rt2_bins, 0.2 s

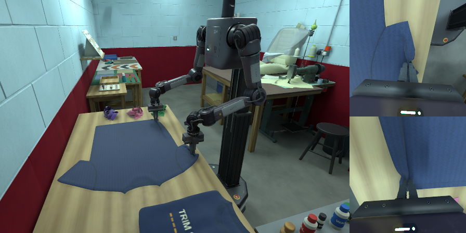R 443 -240 814, 1 0 -100, 100 -3 1, 5. L 340 246 814, 0 1 -100, -100 3 0, 3. Base. Camera 716 1086 1463, -28 -86 -42, -95 31 0

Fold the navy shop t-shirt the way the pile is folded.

0 127 129 128 128 129 128 255 128 128 128 128 128 128 254 128 128 128
